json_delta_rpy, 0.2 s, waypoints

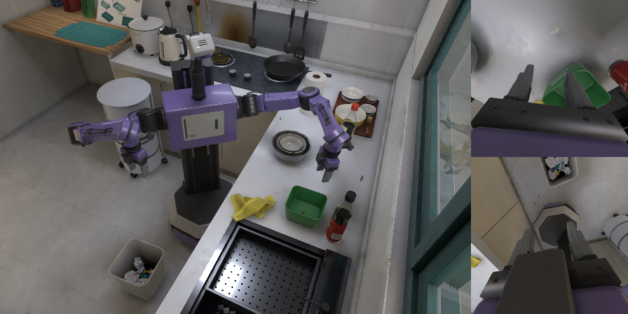R 331 -310 941, 0 0 -100, -71 -71 0, 60. L 529 425 931, -3 0 -100, 99 -10 -3, 53. Base. Camera 1284 -175 1899, -68 20 -70, 26 96 2

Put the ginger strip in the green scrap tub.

{"right": {"position": {"x": 0.0, "y": 0.0, "z": -0.1}, "rotation": {"roll": -0.1, "pitch": 0.0, "yaw": 0.0}}, "left": {"position": {"x": -6.2, "y": 23.4, "z": -3.1}, "rotation": {"roll": 0.4, "pitch": -0.3, "yaw": 16.0}, "grip": 0.62}}
